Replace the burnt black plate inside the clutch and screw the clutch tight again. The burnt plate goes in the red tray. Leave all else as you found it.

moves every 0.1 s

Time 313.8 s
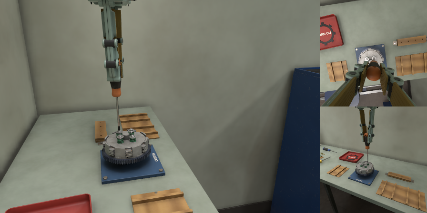C519 R473530413500600500512500599031e560379368

R500503500499541500500
R500503500500541500500
R500503500499541500500
R500503501499541500500
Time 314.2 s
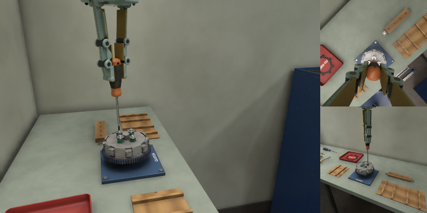C519 R473530413500600501567499575031e560379368

R500503501499541500500
R500502500499541500500
R500502500500541500500
R500502501500541500500
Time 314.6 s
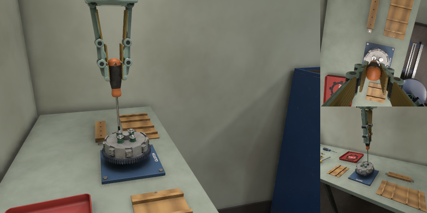C519 R473530414500600501597500523031e559380368

R500502501499541500500
R501502501499541501500
R501502500500541500500
R500502500500541500500
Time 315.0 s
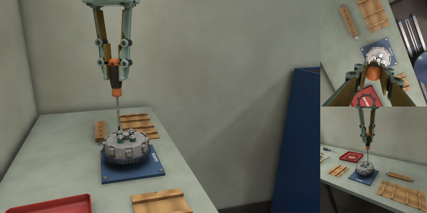C519 R473530414500600500593500463031e559380369

R500502500500541500500
R501502501500541501500
R501502501499541500500
R501502500500541500500
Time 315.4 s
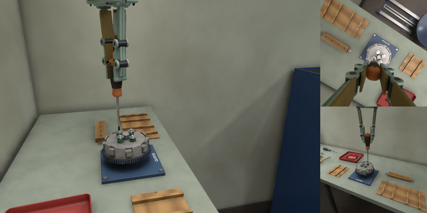C519 R473530414500600500555500416031e559380369

R501502499500541500500
R501502499500541500500
R500502500500540500500
R501501500500538500500
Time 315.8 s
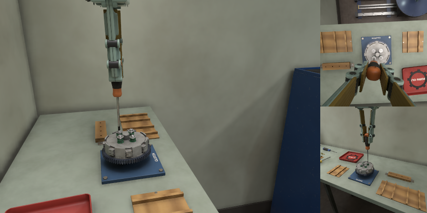C519 R473530414500600500497500400031e560380368

R501498500500523500500
R500494500500503500500
R500494500500482500500
R499497500500467500500
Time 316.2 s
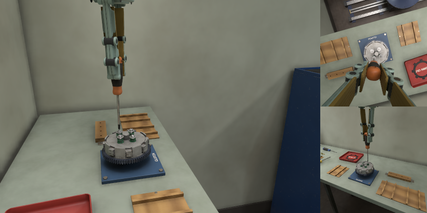C519 R474529414500600500489500401031e561379368

R499500501500460500500
R499500500500459500500
R499500500500459500500
R499500500500459500500
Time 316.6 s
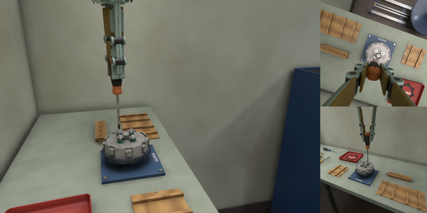C519 R473529414500600500548500412031e560379368

R499500500500459500500
R499499500500459500500
R499499500500459500500
R499500499500459500500
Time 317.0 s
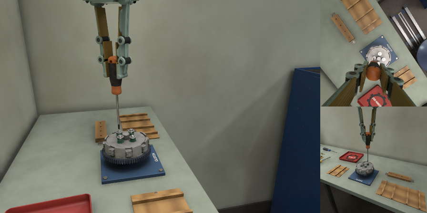C519 R473529414500600500590500457031e560379368

R500500499500459500500
R500500499500459500500
R500499499500459500500
R499499499500459500500
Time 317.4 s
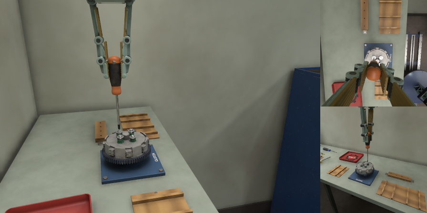C519 R473529414500600500598500518031e560379368

R500500499500458500500
R500500500500459500500
R500500500500459500500
R500500499500459500500
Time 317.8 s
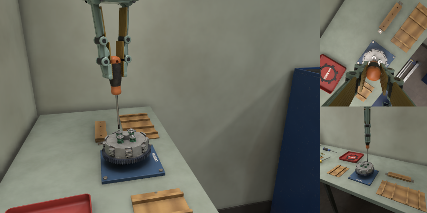C519 R473529413500600500569500572031e560379368

R501500499500459500500
R501499499500459500500
R501499500500459500500
R501500500500459500500
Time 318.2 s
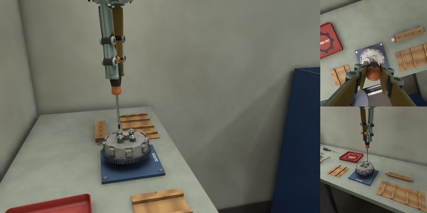C519 R473529413500600500514500599031e560379368

R501501500500459500500
R501500499500458500500
R501500499500458500500
R501499500500459500500
